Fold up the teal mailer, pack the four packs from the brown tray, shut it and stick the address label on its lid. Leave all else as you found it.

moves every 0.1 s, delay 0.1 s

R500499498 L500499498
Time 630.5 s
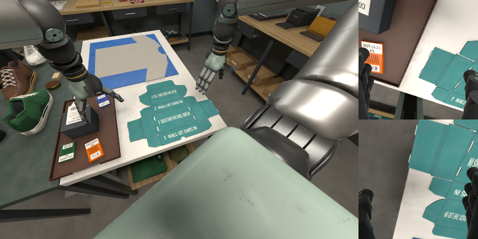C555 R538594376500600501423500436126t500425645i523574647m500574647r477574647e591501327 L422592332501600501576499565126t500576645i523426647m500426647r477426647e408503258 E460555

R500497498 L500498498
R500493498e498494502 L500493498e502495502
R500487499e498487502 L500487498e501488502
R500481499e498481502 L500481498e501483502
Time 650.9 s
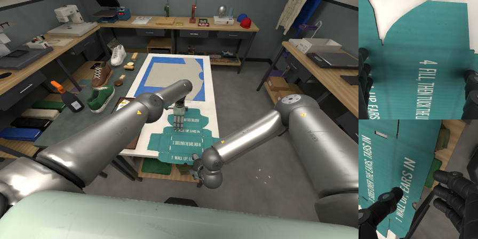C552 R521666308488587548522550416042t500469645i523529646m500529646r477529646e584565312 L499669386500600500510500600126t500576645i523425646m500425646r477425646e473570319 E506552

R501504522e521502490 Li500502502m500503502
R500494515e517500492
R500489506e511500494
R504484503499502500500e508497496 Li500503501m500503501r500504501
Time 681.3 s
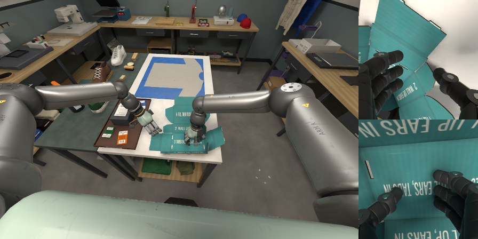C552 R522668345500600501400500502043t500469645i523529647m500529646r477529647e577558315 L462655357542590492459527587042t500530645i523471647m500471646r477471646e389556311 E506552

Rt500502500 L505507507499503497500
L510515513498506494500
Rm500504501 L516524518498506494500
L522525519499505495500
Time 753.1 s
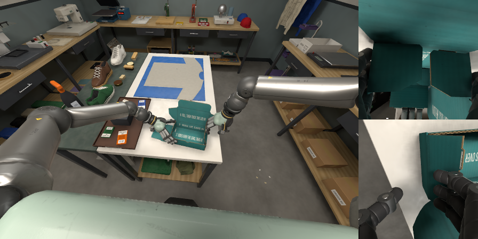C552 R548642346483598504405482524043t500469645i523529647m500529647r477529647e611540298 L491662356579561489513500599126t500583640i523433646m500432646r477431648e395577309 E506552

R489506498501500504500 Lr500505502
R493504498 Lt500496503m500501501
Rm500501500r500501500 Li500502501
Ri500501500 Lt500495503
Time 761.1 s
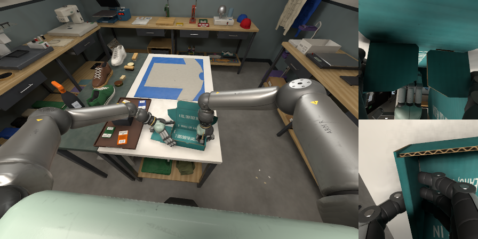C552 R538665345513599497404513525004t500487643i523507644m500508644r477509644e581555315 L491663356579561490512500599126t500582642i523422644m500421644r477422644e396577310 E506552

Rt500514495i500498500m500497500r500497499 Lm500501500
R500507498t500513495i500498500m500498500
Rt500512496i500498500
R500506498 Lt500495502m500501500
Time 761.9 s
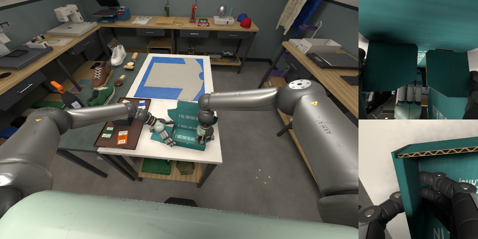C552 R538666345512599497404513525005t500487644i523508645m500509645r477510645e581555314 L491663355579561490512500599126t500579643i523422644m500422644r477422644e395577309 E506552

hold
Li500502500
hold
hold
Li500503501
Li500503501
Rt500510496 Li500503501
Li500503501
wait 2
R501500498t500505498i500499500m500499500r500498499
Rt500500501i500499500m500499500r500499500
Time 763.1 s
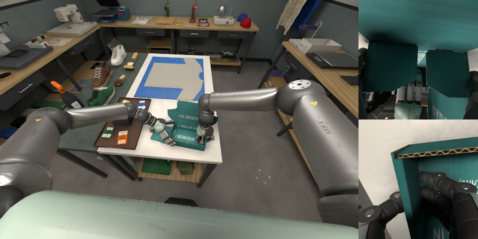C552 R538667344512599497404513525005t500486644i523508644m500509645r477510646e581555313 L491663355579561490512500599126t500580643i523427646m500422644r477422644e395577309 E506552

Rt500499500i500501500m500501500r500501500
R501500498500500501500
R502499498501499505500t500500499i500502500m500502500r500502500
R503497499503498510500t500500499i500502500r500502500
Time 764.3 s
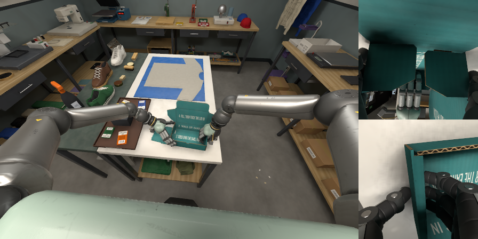C552 R539664345483598504404483520014t500482644i523513645m500513645r477514646e603556304 L491663355579561489513500599126t500579643i523427646m500422644r477422644e395577309 E506552

Lm500495498r500497499
Rt500504499 Lr500495498
Ri500497499 Lm500495498
Lm500496498r500496498
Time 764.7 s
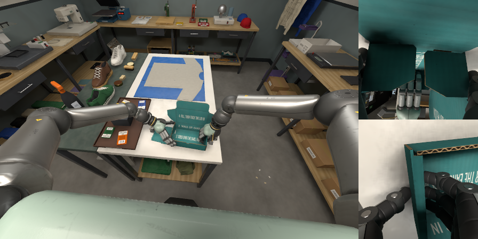C552 R539664345483598503404483520013t500482644i523513645m500513645r477513646e603556304 L491663355579561489513500599126t500578643i523427646m500418643r477419643e395577309 E506552

Rt500504499 Lr500497498
Ri500497499m500498500
Rt500505499 Lm500498498
hold
Ri500497499
R500499499t500505498
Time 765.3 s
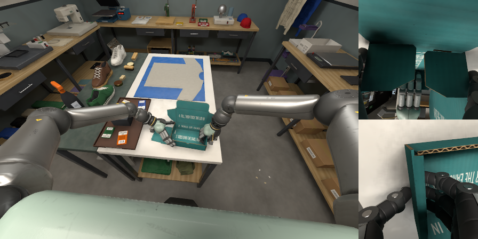C552 R539664345483598503404483520012t500483644i523512645m500512645r477513646e603556304 L491663355579561489513500599126t500578643i523426646m500414640r477415641e395577309 E506552

hold
hold
R500499499
Lt500501500m500500501r500501501
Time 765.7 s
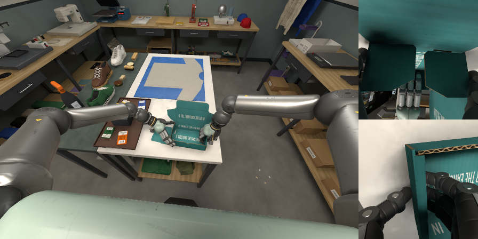C552 R539664344483598503404483520011t500483644i523511645m500512645r477513646e603556304 L491663355579561489513500599126t500578643i523426646m500413639r477415641e395577309 E506552

Rm500499499 Lt500497502
Lt500496502
Li500502501r500499500
Lm500500499r500498499
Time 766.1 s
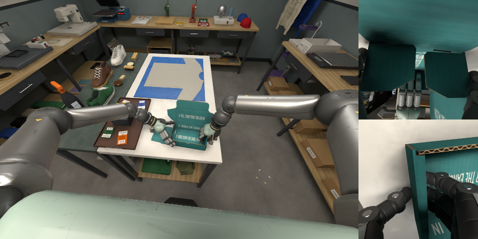C552 R539664344483598503404483520010t500484644i523511645m500512645r477513646e603555304 L491663355579561490513500599126t500579643i523426646m500413640r477415641e395577309 E506552

Rm500499500 Li500503501m500499499
Lm500500499
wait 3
L501500498
L501501498
hold
hold
Rm500499500 Lt500500501
Rm500499500
Rm500499500 Lt500499501
Rm500500499 Lt500496502i500502501
Rm500500499
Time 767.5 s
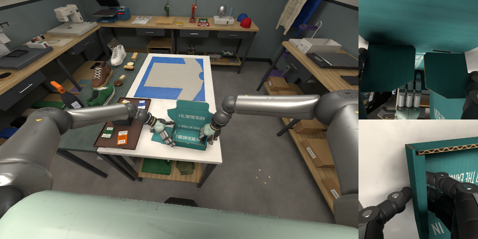C552 R539664345483598503404483520010t500484644i523511645m500512645r477513646e603556304 L491664355579561490513500599126t500582642i523426645m500414639r477414641e395577309 E506552

Rm500501500
Ri500498499
hold
hold
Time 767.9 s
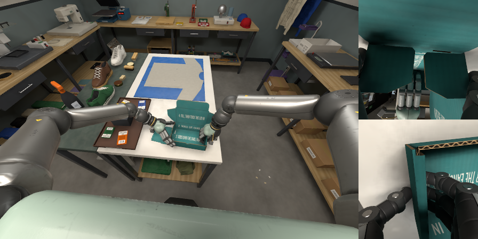C552 R539664344483598503404483520011t500484644i523511645m500513645r477513646e603556304 L491664355579561490513500599126t500581643i523425645m500414639r477414641e395577309 E506552

Lt500495502
Lt500495501
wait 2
Lt500497501i500504501
Lt500496501
hold
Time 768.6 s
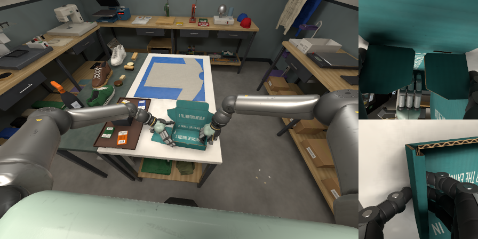C552 R539664345483598504404483520011t500484644i523511645m500513645r477513646e603556304 L491664355579561489513501599126t500577643i523425645m500414639r477413640e395577309 E506552

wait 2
Lt500496502
Rt500503499 Lt500500499
hold
Lr500501501
hold
Li500503501
hold
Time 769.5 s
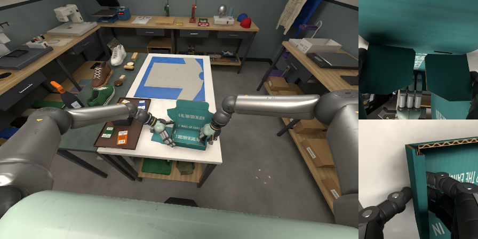C552 R539664345483598504404483520011t500484644i523512645m500513645r477513646e603555304 L491664354579561489513501599126t500578641i523426645m500414639r477413641e395577309 E506552

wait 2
L501499499502500500500
L501498498504500500500
L501498498505499499500
L502498497505499499500
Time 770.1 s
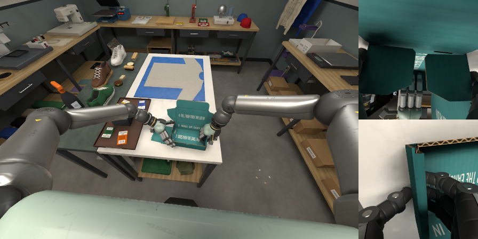C552 R539664345483598503404483520011t500484644i523512645m500513645r477513646e603556304 L491663354579561491514497599126t500578641i523426645m500414639r477413641e394577308 E506552

L502498497504500499500
L502499498504500500500
L501499499502500500500
hold
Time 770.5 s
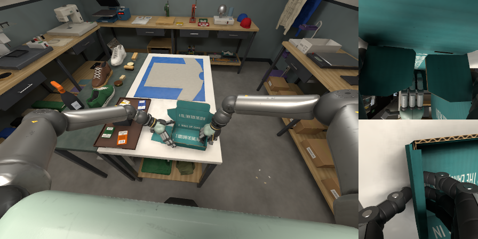C552 R539664345483599503404483520012t500483644i523512645m500513645r477513646e603556304 L492663354579561495513492599126t500578641i523426645m500414639r477413641e393577307 E506552

hold
Rm500499500
Rt500499501i500503502m500502502r500500501
Rt500498501i500504502m500499502r500497501
Rm500498501r500496500
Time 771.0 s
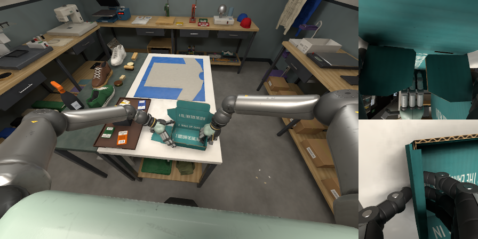C552 R539664345483598504404483520012t500483644i523512645m500513645r477513646e603556304 L492663354579561494513492599126t500578641i523426645m500414639r477413641e392577307 E506552

Rm500495500r500500499
Rm500494500r500501499
Rt500504499i500499500m500499499r500497499
Rt500509497i500496499m500497498r500494499
Rt500513495i500494498m500495497r500492498
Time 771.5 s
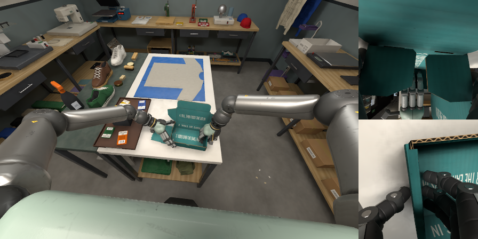C552 R539664345483598503404483520013t500481645i523515646m500511648r477513646e603556304 L492663354579561494513492599126t500578641i523426645m500414639r477413641e392577307 E506552

Rt500513495i500494498m500494497
Rm500494498r500494498
Ri500497499
R499500499
R499502499r500495498
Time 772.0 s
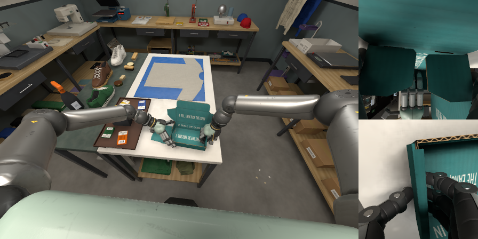C552 R539664344483599503404483520005t500486644i523509645m500509645r477509646e603556304 L491663354579561494513492599126t500578641i523426645m500414639r477413641e392577307 E506552

R499502499
R500502499
R500502499
R500503499 Lr500501500
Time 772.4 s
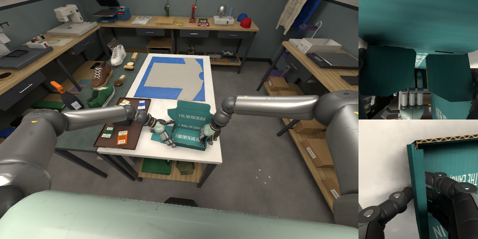C552 R539665345483598504404483520005t500486644i523509645m500508645r477508646e603556304 L491663354579561494513492599126t500578641i523426645m500414639r477413641e392577307 E506552

R500504499
hold
hold
hold
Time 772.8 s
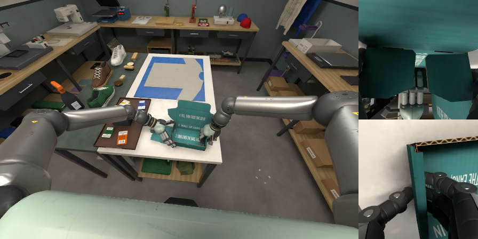C552 R539665345483598504404483520005t500486643i523509645m500508645r477508646e603557304 L492663354579561494513493599126t500579641i523426645m500414639r477413640e393577307 E506552

R499505498500500499500t500516493i500494498m500492497r500491497
R499509498499500497500t500523488i500490496m500488495r500486494
R498510498498500494500t500524488
R498511498498500492500i500490495r500485493
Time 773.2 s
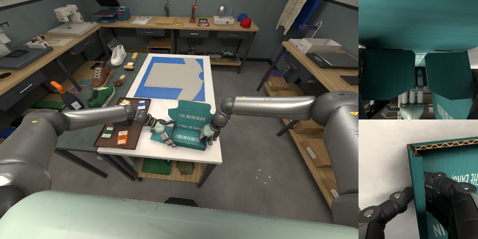C552 R539666345485599503403485520003t500487643i523508644m500508645r477508646e601557305 L492663354579561494513493599126t500579641i523426645m500414639r477413640e392577307 E506552

R498511498498500491500t500524487i500491496m500488494r500486494
R499511497498500490500m500488495
R499511498498500490500
R499511498498500490500
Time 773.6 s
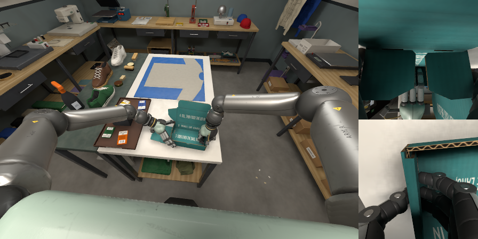C552 R539667346498600501402497520003t500487643i523507644m500508645r477508645e593557310 L492663355579561494513493599126t500579641i523426645m500414639r477413640e393578308 E506552

R499511498498500491500
R499511498498500493500
R500511497498500495500
hold
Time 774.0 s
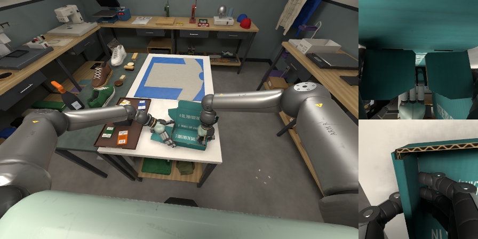C552 R539667346510599499403510520003t500486643i523507643m500507644r477507645e584556313 L492663355579561494513493599126t500579641i523426645m500414639r477413640e393578308 E506552

hold
R502507497499500503500t500523488i500494498m500490496r500489496 Lm500500501r500502502
R502504497499500506500t500519491i500496499m500493497r500491497
R502504497499501511500t500516493i500497500m500494498r500493498
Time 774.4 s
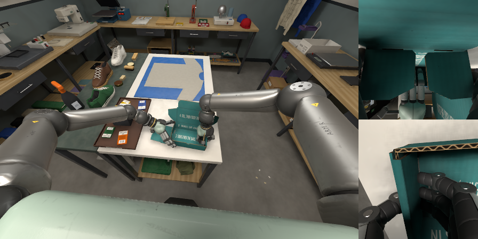C552 R539667346511599499403511520003t500486643i523507643m500507644r477507645e583556313 L492663355579561494513493599126t500579641i523426645m500413639r477413640e393578308 E506552

R503504497499501515500t500514495i500498500m500495499r500494498 Lr500503502
R503505497499501517500t500512496i500498500m500496499r500494499 Lr500502501
R503505497499501517500t500511496r500495498 Lr500499499
R502505497499501517500t500509497i500498499r500494498 L501500499
